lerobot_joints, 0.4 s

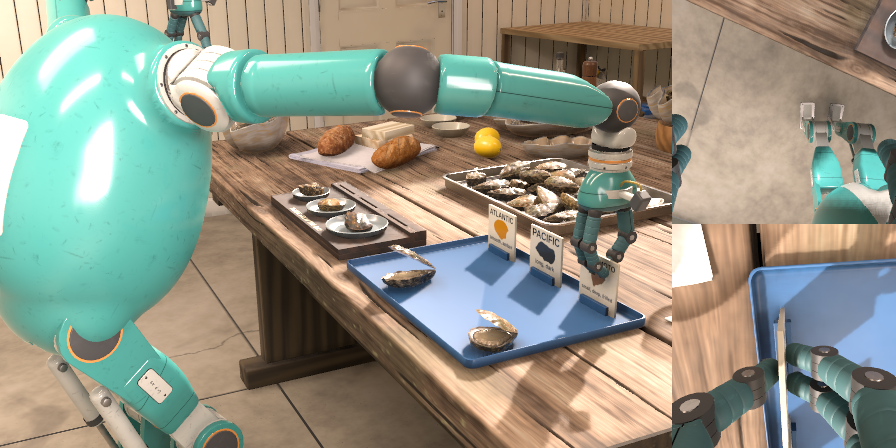R joints 53 96 -48 54 -74 78 -6, 410 -706 78, -1 -1 -100, -94 35 1, 1, tips 0 -10 146, 12 8 147, -12 8 148. L joints 120 96 -60 123 -57 106 -29, 355 280 330, 0 0 -100, 0 -100 0, 126, tips 0 75 145, 12 -74 147, -12 -74 147. Torso joints 412. Base. Camera -635 -1291 531, 63 71 -31, 74 -67 -4
{"right_j1.pos": 53.3, "right_j2.pos": 96.2, "right_j3.pos": -48.3, "right_j4.pos": 54.2, "right_j5.pos": -73.7, "right_j6.pos": 78.1, "right_j7.pos": -5.7, "right_grip.pos": 1, "right_thumb_x.pos": 0.0, "right_thumb_y.pos": -10.1, "right_thumb_z.pos": 146.3, "right_index_x.pos": 11.5, "right_index_y.pos": 8.3, "right_index_z.pos": 147.2, "right_middle_x.pos": -11.5, "right_middle_y.pos": 8.0, "right_middle_z.pos": 147.8, "left_j1.pos": 119.7, "left_j2.pos": 96.1, "left_j3.pos": -60.4, "left_j4.pos": 123.3, "left_j5.pos": -57.4, "left_j6.pos": 105.5, "left_j7.pos": -28.9, "left_grip.pos": 100, "left_thumb_x.pos": 0.0, "left_thumb_y.pos": 75.1, "left_thumb_z.pos": 145.4, "left_index_x.pos": 11.5, "left_index_y.pos": -74.0, "left_index_z.pos": 146.6, "left_middle_x.pos": -11.5, "left_middle_y.pos": -74.0, "left_middle_z.pos": 146.6, "t1.pos": 412.1, "forward.pos": 0.0, "left.pos": 0.0, "turn_left.pos": 0.0}

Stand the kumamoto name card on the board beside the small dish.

{"right_j1.pos": 53.9, "right_j2.pos": 97.1, "right_j3.pos": -48.0, "right_j4.pos": 54.6, "right_j5.pos": -73.7, "right_j6.pos": 79.2, "right_j7.pos": -5.6, "right_grip.pos": 0, "right_thumb_x.pos": 0.0, "right_thumb_y.pos": 23.8, "right_thumb_z.pos": 122.4, "right_index_x.pos": 11.5, "right_index_y.pos": -16.8, "right_index_z.pos": 131.4, "right_middle_x.pos": -11.5, "right_middle_y.pos": -20.1, "right_middle_z.pos": 130.9, "left_j1.pos": 119.6, "left_j2.pos": 96.2, "left_j3.pos": -60.4, "left_j4.pos": 123.3, "left_j5.pos": -57.4, "left_j6.pos": 105.5, "left_j7.pos": -28.9, "left_grip.pos": 100, "left_thumb_x.pos": 0.0, "left_thumb_y.pos": 75.1, "left_thumb_z.pos": 145.4, "left_index_x.pos": 11.5, "left_index_y.pos": -74.0, "left_index_z.pos": 146.6, "left_middle_x.pos": -11.5, "left_middle_y.pos": -74.0, "left_middle_z.pos": 146.6, "t1.pos": 412.1, "forward.pos": -0.1, "left.pos": 0.0, "turn_left.pos": 0.0}
